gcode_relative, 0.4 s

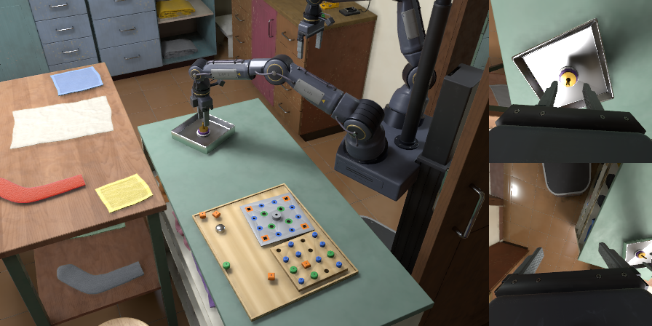R 446 -1 309, 0 0 -100, 0 100 0, 110. L 657 398 83, 0 -1 -100, -93 36 0, 49. Base. Camera -536 1451 1157, 52 -57 -64, -74 -67 -1

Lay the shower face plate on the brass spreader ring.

T2 G91 G1 X-68.7 Y22.1 Z6.3 A0.0 B0.0 C0.0 S45.9
